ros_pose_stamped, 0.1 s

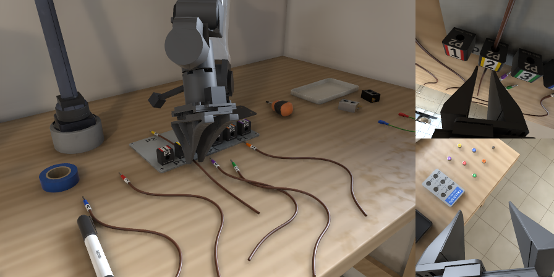R 324 -358 121, 52 41 -75, 76 -61 20, 75. L 217 154 20, 42 -15 -90, -5 98 -19, 22. Camera 706 -105 343, -76 45 -46, 52 85 -2
right_pose: {position: {x: 0.3243, y: -0.3584, z: 0.1207}, orientation: {x: -0.827, y: -0.435, z: -0.349, w: 0.064}}
right_gripper: {position: 0.0750}
left_pose: {position: {x: 0.2171, y: 0.1544, z: 0.0199}, orientation: {x: -0.046, y: 0.973, z: -0.088, w: 0.210}}
left_gripper: {position: 0.0225}

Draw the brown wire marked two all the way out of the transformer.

left_pose: {position: {x: 0.2167, y: 0.1548, z: 0.0187}, orientation: {x: -0.046, y: 0.973, z: -0.086, w: 0.208}}
left_gripper: {position: 0.0185}
